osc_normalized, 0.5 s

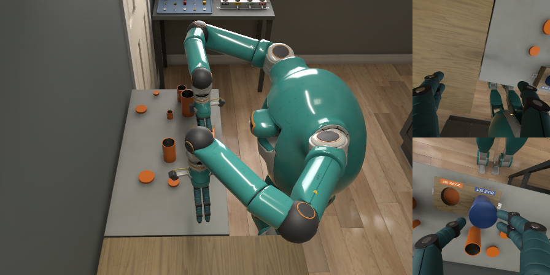R 351 -93 158, -2 1 -100, -12 99 1, 54, tips 0 -36 146, 12 35 147, -12 35 147. L 420 255 228, 0 0 -100, 0 -100 0, 126, tips 0 75 145, 12 -74 147, -12 -74 147. Base. Camera 521 887 1119, -13 -69 -71, -98 17 1

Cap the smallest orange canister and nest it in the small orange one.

[0.300, -0.554, 0.134, 0.000, 0.000, 0.000, 0.39, 0.000, 0.050, -0.010, 0.000, -0.041, -0.007, 0.000, -0.038, -0.004, 0.000, 0.000, 0.000, 0.000, 0.000, 0.000, -1.00, 0.000, 0.000, 0.000, 0.000, 0.000, 0.000, 0.000, 0.000, 0.000, 0.000, 0.000, 0.000]
